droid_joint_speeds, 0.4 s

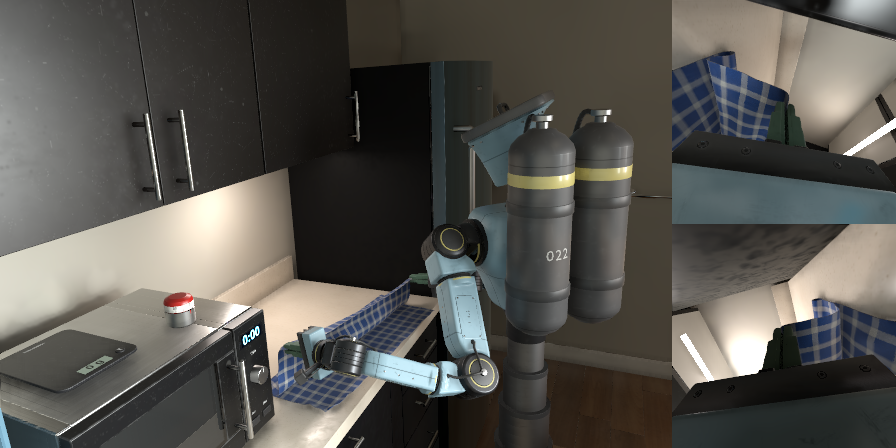R joints 41 10 -85 111 -31 -61 -17, 406 148 1017, 81 58 -14, -12 -8 -99, 2. L joints -39 2 95 112 -78 60 36, 36 659 1051, 86 46 -21, 18 11 98, 2. Torso joints 353. Camera -1141 861 1678, 93 -27 -26, -30 -95 -7

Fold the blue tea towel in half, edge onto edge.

[0.13, -0.23, 0.10, -0.15, -0.08, -0.08, 0.03, 1.00, 0.28, 0.20, -0.07, 0.21, -0.41, -0.50, 0.41, 1.00, -0.001]
